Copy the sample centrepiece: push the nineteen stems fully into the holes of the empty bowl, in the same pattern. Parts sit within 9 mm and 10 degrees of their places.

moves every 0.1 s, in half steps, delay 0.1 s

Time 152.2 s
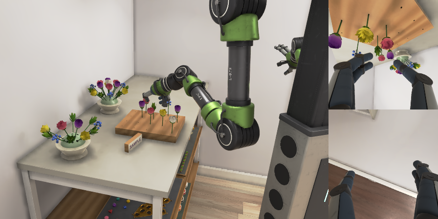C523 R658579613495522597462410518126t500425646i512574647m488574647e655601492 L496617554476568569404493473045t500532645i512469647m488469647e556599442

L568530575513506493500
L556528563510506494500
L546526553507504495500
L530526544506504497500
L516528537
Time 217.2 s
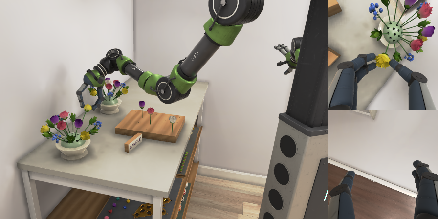C523 R658579613495522597461410518126t500425646i512574647m488574647e655601492 L422616527479589461414464464028t500522646i512475647m488478646e511584496

L500514479
L500512484
L499510486
L498510487
L497512485
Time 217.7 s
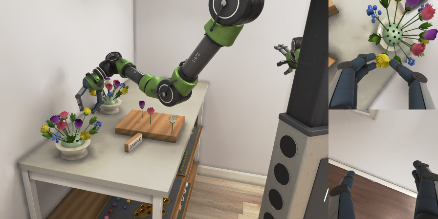C523 R658579613495522597461410518126t500425646i512574647m488574647e655601492 L421619523479589461414464464028t500522646i512475647m488478646e512585493

L498512483
L497514480
L497516480
L497512485
L500504491
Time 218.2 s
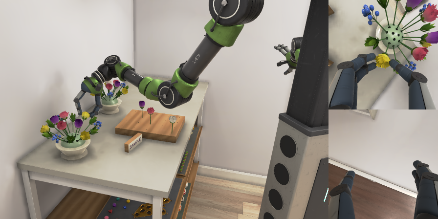C523 R658579613495522597461410518126t500425646i512574647m488574647e655601492 L420623520479589461414464464028t500522646i512475647m488478646e512587491

hold
hold
hold
hold
hold
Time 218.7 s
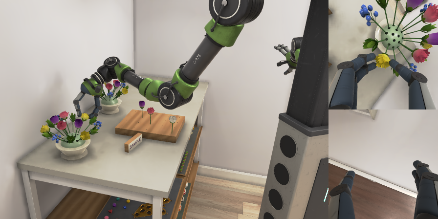C523 R658579613495522597461410518126t500425646i512574647m488574647e655601492 L420623519479589461414464464028t500522646i512475647m488478646e512587491

hold
hold
hold
hold
hold
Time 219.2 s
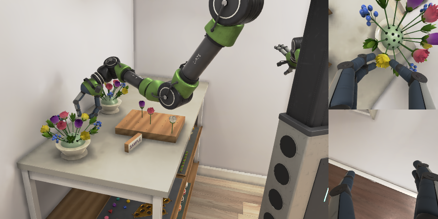C523 R658579613495522597461410518126t500425646i512574647m488574647e655601492 L420623519479589461414464464028t500522646i512475647m488478646e512587491

hold
hold
hold
Lt500495499i500506498
Lt500498499i500503499m500502499
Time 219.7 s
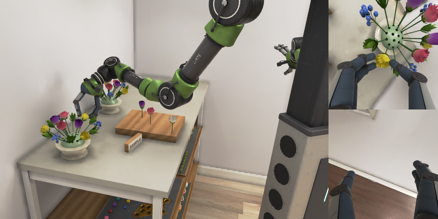C523 R658579613495522597461410518126t500425646i512574647m488574647e655601492 L420623519479589461414464464028t500522646i512475647m488478646e512587491

Lt500501500i500499500m500499500
Lt500501500i500498500m500498500
Lt500502500i500497500m500497500
Lt500504500i500496500m500496500
Lt500509500i500493500m500493500
Lt500507500i500496500
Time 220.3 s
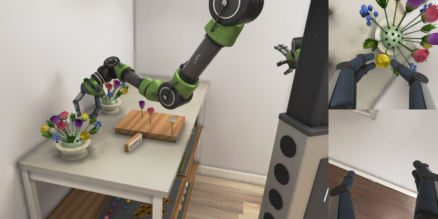C523 R658579613495522597461410518126t500425646i512574647m488574647e655601492 L420623519479589461414464464035t500526646i512471647m488475646e512587491

Li500499500
hold
Li500501500
L503490502
L507476508
L511458517
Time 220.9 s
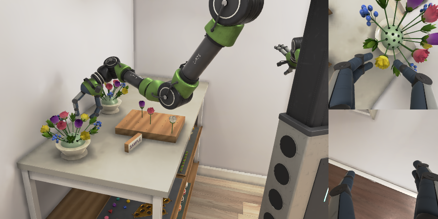C523 R658579613495522597461410518126t500425646i512574647m488574647e655601492 L420623519479589461414464464045t500532646i512469647m488470646e512587491

L517446523
L528444532503502499500
L543448542505504498500
L562460557510506499500
L580472570515508497500
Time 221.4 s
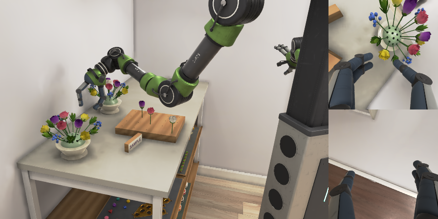C523 R658579613495522597461410518126t500425646i512574647m488574647e655601492 L426612527479590463414465464045t500532646i512469647m488470646e514586495

L592486577518512496500
L599496578521512496500
L601504577523514497500
L601510577523512497500
L600514576523514497500
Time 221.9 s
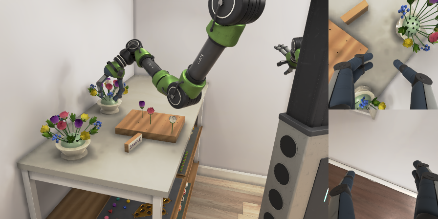C523 R658579613495522597461410518126t500425646i512574647m488574647e655601492 L446610544478595479410472468045t500532646i512469647m488470646e524589495

L600520576521514496500
L595522571521512496500
L590524568521512496500
L579524560520510497500
L569524552517510498500
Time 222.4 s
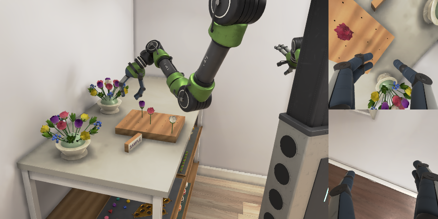C523 R658579613495522597462410518126t500425646i512574647m488574647e655601492 L467615561479598496406479473045t500532646i512469647m488470646e533592495

L556524540513508498500
L544526532511506497500
L529532523508504498500
L513536514
L502536505
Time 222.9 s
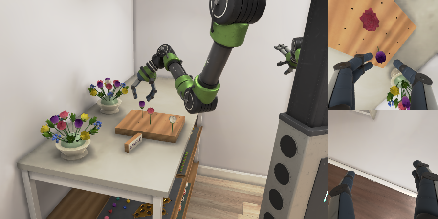C523 R658579613495522597462410518126t500425646i512574647m488574647e655601492 L478621570480598506405482475045t500532646i512469647m488470646e536593493

L496534500
L496524500
hold
L500502500500502500500
hold
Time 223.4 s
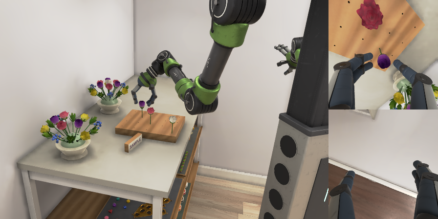C523 R658579613495522597462410518126t500425646i512574647m488574647e655601492 L477627570480598506405482476045t500532646i512469647m488470646e537593493

hold
Lt500499500i500501500
Lt500495500i500505500m500504500
hold
Lt500495500i500505500m500504500
Lt500495500i500505500m500504500
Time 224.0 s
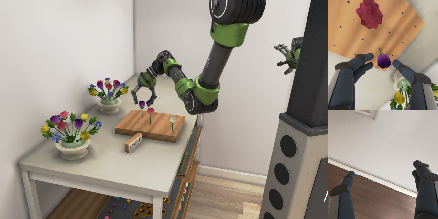C523 R658579613495522597462410518126t500425646i512574647m488574647e655601492 L477627570480598506404482476038t500528646i512473647m488472646e536593493

Lt500495500i500505500m500504500
Lt500495500i500505500m500504500
Lt500495500i500505500m500504500
Lt500495500i500505500m500504500
Lt500494500i500505500m500504501
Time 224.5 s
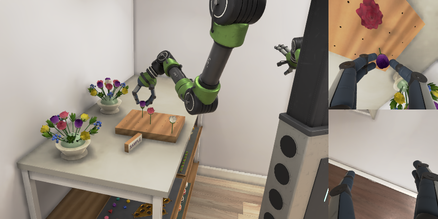C523 R658579613495522597462410518126t500425646i512574647m488574647e655601492 L477627570480598506404482476025t500521646i512479647m488478646e536593493

Lt500499500i500500499m500504501
Li500500499m500504500
Lt500497499i500502499m500501499
Lt500493498i500505499m500502499
Lt500492498i500506499m500502499
